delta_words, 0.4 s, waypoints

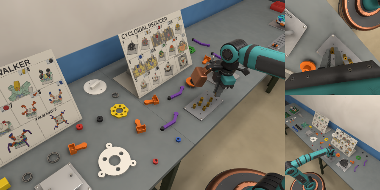R 397 690 766, 0 100 0, 19 0 -98, 13. Base. Camera 741, 5 69 72, 100 -7 0

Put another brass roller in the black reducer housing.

R right 25 up 65 away 50 ccw 1 close 13 B500500500
